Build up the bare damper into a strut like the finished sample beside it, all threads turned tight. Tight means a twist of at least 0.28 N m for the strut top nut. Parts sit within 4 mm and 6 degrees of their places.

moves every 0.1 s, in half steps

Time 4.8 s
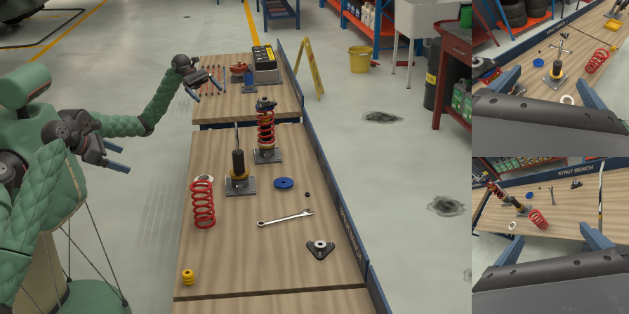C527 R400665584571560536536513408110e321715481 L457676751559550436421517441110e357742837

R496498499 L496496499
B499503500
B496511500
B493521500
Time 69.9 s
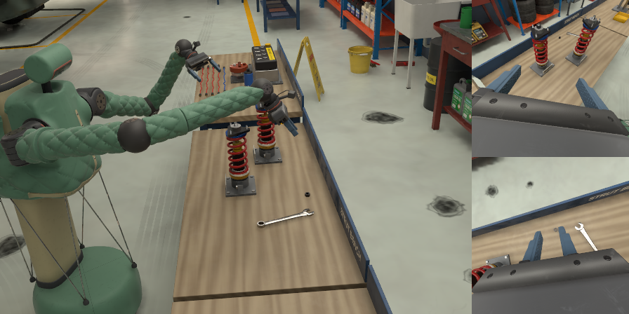C527 R542698682557582499497500400033e398662623 L453676822559550437422516440110e353742906

R513604497
R511608498
R511608498
R511604498
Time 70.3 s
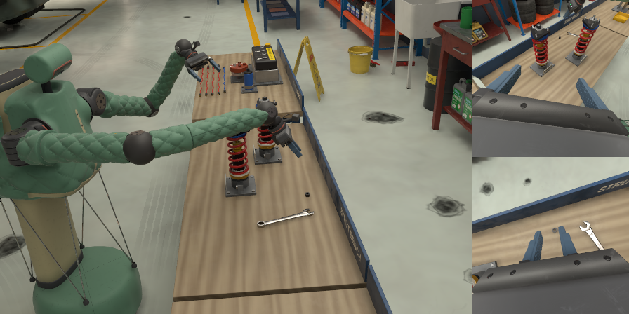C527 R545721682557582498497500400033e400674624 L453676822559550437422516440110e353742906

R511604498
R511604498
R511596498
R508588500e517556543
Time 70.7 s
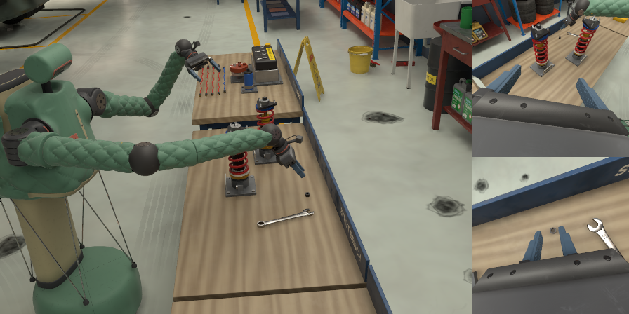C527 R548744681557582498497500400033e402686628 L453676822559550437422516440110e353742906

R504562499
R502536498
R498514498
hold
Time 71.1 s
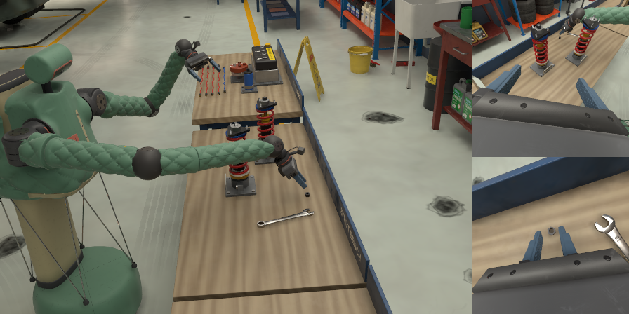C527 R549754681557582498497500400033e403691630 L453676822559550437422516440110e353742907

hold
hold
hold
R502502500
R506512499
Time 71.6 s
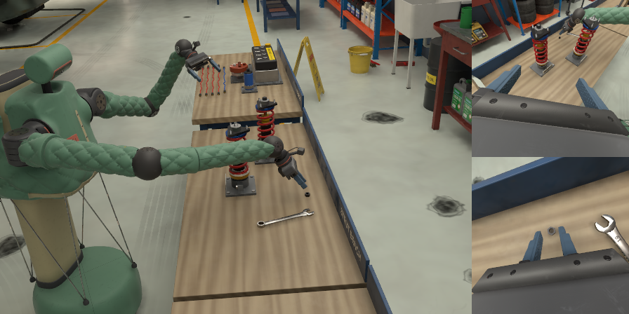C527 R550755681557582498497500400033e403691630 L453676822559550437422516440110e353742907

R512526501
R516534499500502500500
R513534499
R506530499
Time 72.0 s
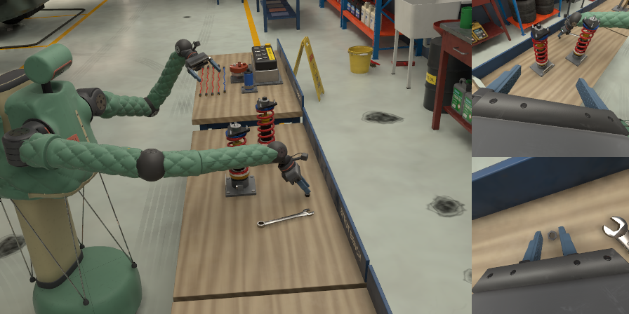C527 R553762682557582498496500400033e405696636 L453676822559550437422516440110e353742907

R503520497
R500514500
R498506500
hold
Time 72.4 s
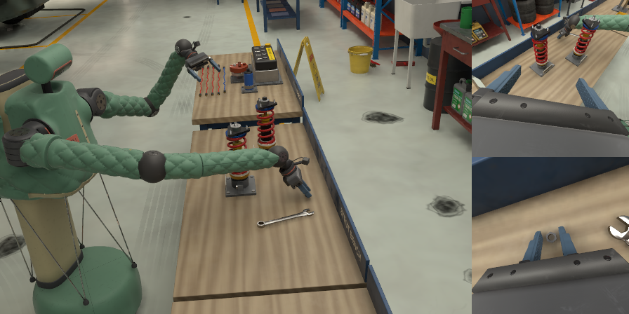C527 R554766682557582498496500400033e405699638 L453676822559550437422516440110e353742907

R496496499
R496496499500500500480
hold
R496496499
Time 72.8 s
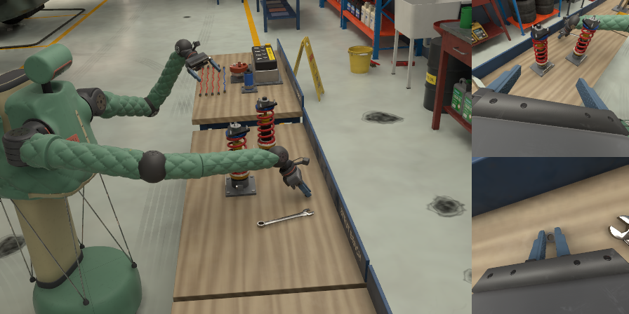C527 R554766681557582498496500400018e405699638 L453676822559550437422516440110e353742907

hold
R496494499
R496482499
R496466499
R489438502
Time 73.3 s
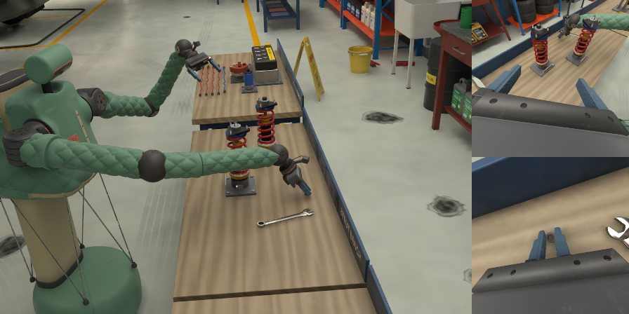C527 R554763681557582498496500400018e405697637 L453676822559550437422516440110e353742907

R481416504500498498500
R470400508500492498500
R458398514500488500500
R449398518500486502500
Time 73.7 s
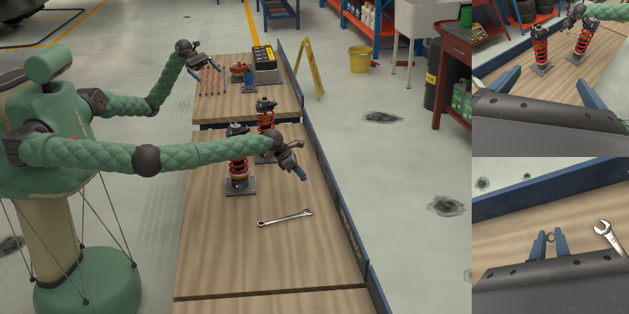C527 R549745684558582500501500400018e402687628 L453676822559550437422516440110e353742907

R444400521500484502500
R442404520502484500500
R442404520502484500500
R442404520500484500500e487456477
